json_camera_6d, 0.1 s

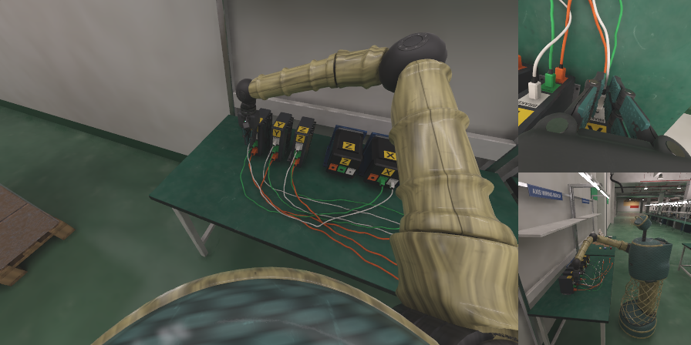R -41 -152 880, 2 66 75, -92 -28 26, 12. Base. Head -8 47. Camera 681, 0 -68 -73
{"arm": {"position": [-0.041, -0.152, 0.880], "rotation": [-0.381, 0.698, -0.606, -0.924, -0.277, 0.262], "gripper": 0.012}, "base": [0.000, 0.000, 0.000], "head": [-0.138, 0.818]}

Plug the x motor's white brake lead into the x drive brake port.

{"arm": {"position": [-0.039, -0.156, 0.883], "rotation": [-0.381, 0.699, -0.606, -0.924, -0.277, 0.262], "gripper": 0.000}, "base": [0.000, 0.000, 0.000], "head": [-0.138, 0.818]}
